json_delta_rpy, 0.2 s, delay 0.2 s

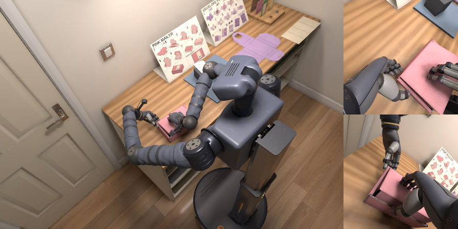R 422 68 911, 16 -1 -99, 98 -12 16, 69, tips 15 6 124, 21 89 125, 4 91 125, -12 85 121, -27 85 110. L 524 121 892, -70 -24 -67, -66 56 50, 58, tips 15 -10 124, 21 -83 125, 4 -83 126, -13 -84 121, -27 -86 109. Base. Camera -248 535 2184, 48 -33 -82, -68 -73 -11

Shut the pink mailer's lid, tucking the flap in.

{"right": {"position": {"x": -2.7, "y": -0.4, "z": -3.4}, "rotation": {"roll": 0.5, "pitch": 3.9, "yaw": 0.1}, "grip": 0.86, "index": {"index_x": 0.0, "index_y": -1.3, "index_z": 0.1}, "middle": {"middle_x": 0.9, "middle_y": 1.4, "middle_z": 0.8}, "little": {"little_x": -0.1, "little_y": 2.7, "little_z": -0.3}}}
